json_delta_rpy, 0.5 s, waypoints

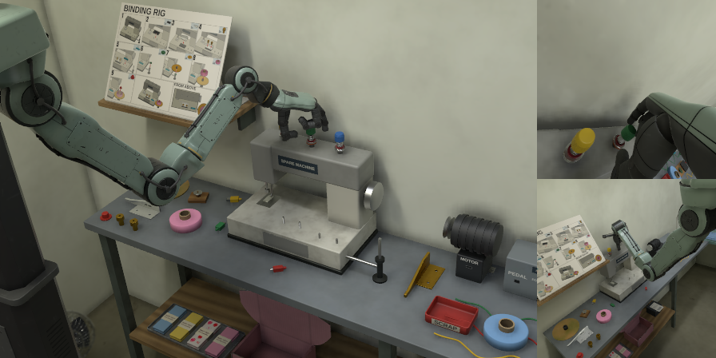R 722 -301 324, 14 -16 -98, 65 -73 21, 39, tips 21 22 130, 19 108 149, 8 52 90, -13 49 79. Base. Camera -793 -1057 1205, 74 44 -52, 46 -88 -9

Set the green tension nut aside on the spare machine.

{"arm": {"position": {"x": 6.5, "y": -8.8, "z": -2.3}, "rotation": {"roll": 5.5, "pitch": 4.4, "yaw": 0.3}, "grip": 0.28, "thumb": {"thumb_x": -0.1, "thumb_y": 1.2, "thumb_z": -1.2}, "index": {"index_x": 0.0, "index_y": -5.4, "index_z": 0.3}, "middle": {"middle_x": 0.0, "middle_y": 0.0, "middle_z": 0.1}, "ring": {"ring_x": 0.0, "ring_y": 0.0, "ring_z": 0.1}}, "base": {"forward": 0.1, "left": 0.0, "turn_left": 0.0}}
